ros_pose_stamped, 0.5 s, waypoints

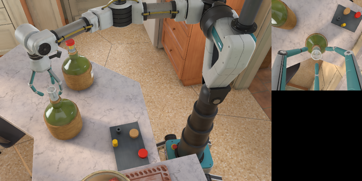R 742 -40 322, 0 0 -100, 0 100 0, 74, tips 0 -44 200, 38 22 200, -38 22 199. Base. Camera 415 687 1137, -5 -65 -76, -100 8 0
pose: {position: {x: 0.7424, y: -0.0401, z: 0.3215}, orientation: {x: 0.000, y: -1.000, z: -0.002, w: 0.001}}
gripper: {position: 0.0743}
thumb: {thumb_x: 0.0000, thumb_y: -0.0435, thumb_z: 0.1996}
index: {index_x: 0.0377, index_y: 0.0217, index_z: 0.1996}
middle: {middle_x: -0.0377, middle_y: 0.0218, middle_z: 0.1994}
base: {forward: 0.0000, left: 0.0000, turn_left: 0.000}

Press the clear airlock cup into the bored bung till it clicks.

pose: {position: {x: 0.7433, y: -0.0404, z: 0.2267}, orientation: {x: 0.000, y: -1.000, z: -0.002, w: 0.000}}
gripper: {position: 0.0744}
thumb: {thumb_x: 0.0000, thumb_y: -0.0432, thumb_z: 0.1990}
index: {index_x: 0.0380, index_y: 0.0219, index_z: 0.1996}
middle: {middle_x: -0.0378, middle_y: 0.0218, middle_z: 0.1993}
